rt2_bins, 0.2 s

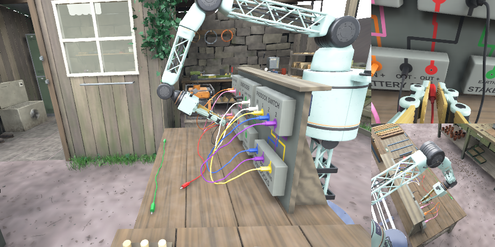R 591 58 141, -86 9 -50, 10 99 0, 14. Camera 757 1141 494, 2 -95 -32, -100 -1 -4

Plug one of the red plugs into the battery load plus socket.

0 116 128 128 128 128 128 255
